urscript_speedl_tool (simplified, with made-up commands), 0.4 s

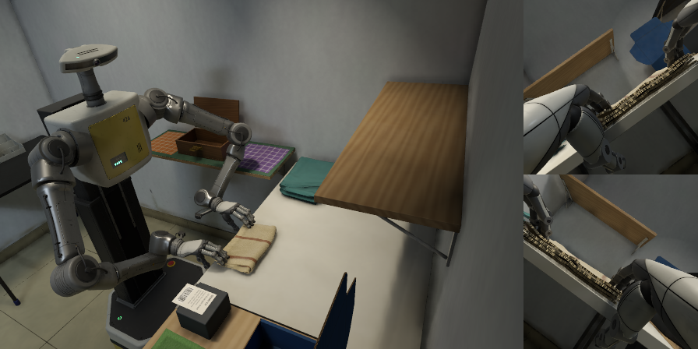R -249 908 902, 66 71 -23, 67 -70 -23, 80, tips 10 1 134, 25 97 135, 6 97 135, -12 99 132. L -163 910 1089, 58 71 -41, -58 71 41, 77, tips 11 -5 134, 25 -99 135, 6 -99 135, -11 -95 131. Base. Camera 904, -5 52 85, 100 10 0

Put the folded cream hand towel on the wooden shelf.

right: speedl(in_tool([0.001, 0.000, -0.014, 0.00, 0.00, 0.00]), a=5)
right: rq_move(86)
right: set_thumb([0.004, 0.010, 0.000])
right: set_index([0.000, -0.012, 0.000])
right: set_middle([0.000, -0.013, 0.000])
right: set_ring([0.000, -0.013, 0.000])
left: speedl(in_tool([0.001, -0.005, -0.010, 0.00, 0.00, 0.00]), a=5)
left: rq_move(96)
left: set_thumb([0.002, -0.012, 0.000])
left: set_index([0.000, 0.014, 0.000])
left: set_middle([0.000, 0.012, 0.000])
left: set_ring([0.000, 0.016, 0.000])
set_base([0.000, 0.000, 0.000])
